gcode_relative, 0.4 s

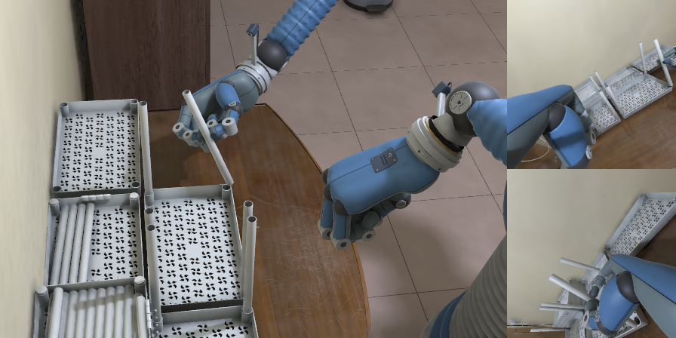R 848 -215 860, 13 99 0, 91 -12 -40, 0, tips 31 57 175, 34 91 178, 11 72 101, -19 69 90. L 647 220 994, 0 0 -100, -100 0 0, 0, tips 37 -70 129, 32 -76 198, 10 -70 120, -18 -65 106. Camera 989 1123 1978, -13 -73 -67, -99 15 4

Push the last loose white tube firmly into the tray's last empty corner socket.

T1 G91 G1 X0.6 Y-0.3 Z-0.8 A0.0 B0.2 C0.2 S0.0
T1 M100 (index) 0.4 -0.6 -0.9
T2 G91 G1 X0.0 Y0.1 Z0.0
